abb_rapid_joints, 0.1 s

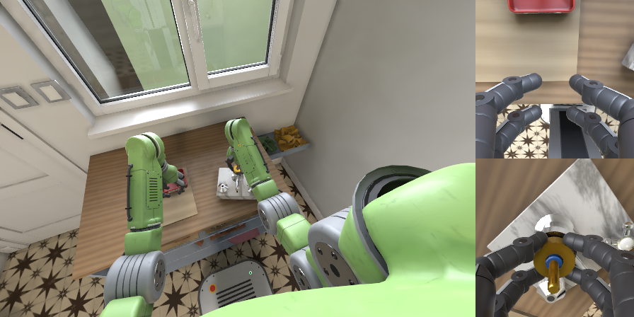R joints -4 -4 56 54 129 135 -77, 529 -170 118, 0 0 -100, -86 -50 0, 14, tips 20 -14 145, 18 16 145, -18 16 145, -18 -17 145. L joints -11 -20 81 53 117 151 -142, 475 117 191, 0 0 -100, 0 -100 0, 26, tips 18 21 147, 18 -21 147, -18 -21 147, -18 21 147. Torso joints 773. Base. Camera 104 -24 811, 56 -19 -81, -32 -95 0
T_ROB_R: MoveAbsJ [-3.5,-3.8,56.2,54.2,129.3,135.5,-77.4], vmax, fine, tool0;
T_ROB_R: g_MoveTo 13.5;
T_ROB_R: Set_thumb [20.5,-13.8,145.0];
T_ROB_R: Set_index [18.4,15.8,145.4];
T_ROB_R: Set_middle [-18.4,15.6,145.3];
T_ROB_R: Set_ring [-18.4,-16.8,145.3];
T_ROB_L: MoveAbsJ [-11.5,-20.0,80.9,53.3,117.0,151.4,-141.5], vmax, fine, tool0;
T_ROB_L: g_MoveTo 25.8;
T_ROB_L: Set_thumb [18.4,21.3,146.7];
T_ROB_L: Set_index [18.4,-20.5,146.8];
T_ROB_L: Set_middle [-18.4,-20.9,146.8];
T_ROB_L: Set_ring [-18.4,20.7,146.5];
Set_torso [773.0];
Set_base [0.0,0.0,0.0];

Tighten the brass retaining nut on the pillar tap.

T_ROB_R: MoveAbsJ [-3.5,-1.7,51.8,58.0,127.3,138.3,-52.5], vmax, fine, tool0;
T_ROB_R: g_MoveTo 0.0;
T_ROB_R: Set_thumb [18.0,17.3,126.6];
T_ROB_R: Set_index [18.4,-28.7,114.4];
T_ROB_R: Set_middle [-18.4,-28.9,114.3];
T_ROB_R: Set_ring [-18.4,27.7,114.3];
T_ROB_L: g_MoveTo 26.0;
T_ROB_L: Set_thumb [18.4,21.4,146.7];
T_ROB_L: Set_index [18.4,-20.6,147.4];
T_ROB_L: Set_middle [-18.4,-21.1,146.9];
T_ROB_L: Set_ring [-18.4,20.4,146.8];
Set_base [0.1,0.0,0.0];
